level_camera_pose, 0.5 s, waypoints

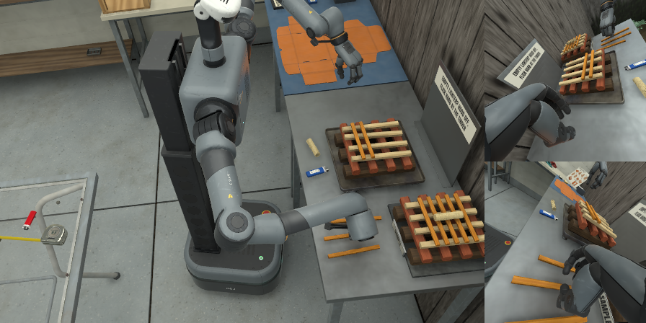R 242 1240 707, -1 100 -1, 29 2 96, 8, tips 17 29 108, 25 63 109, 6 44 75, -13 40 67. L 291 1096 1263, 1 100 0, -68 1 73, 25, tips 17 -26 124, 25 -67 125, 6 -68 124, -13 -40 67. Base. Camera 2100, -7 77 63, 100 9 0
R560810427499600499529502596008t500500500i500500500m500500500r500500500 L573774566501600500432501573025t500500500i500500500m500500500r500500500 B500500500

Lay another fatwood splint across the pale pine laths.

R560813425499600499524501597008t499500499i500500499m500500501 Lm500501500r500500499
